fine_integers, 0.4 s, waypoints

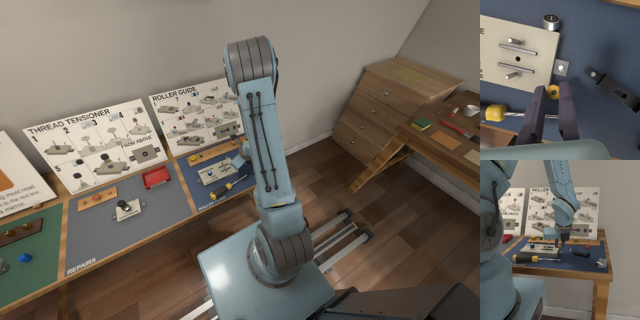R 466 -98 52, 37 16 -92, 41 -91 0, 16. Camera 6 148 713, 55 -30 -78, -48 -88 0
46585,-9832,5160,-29274,-6310,-6123,1643

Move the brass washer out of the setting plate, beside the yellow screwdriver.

44775,-12637,1961,-29668,-5100,-6225,0
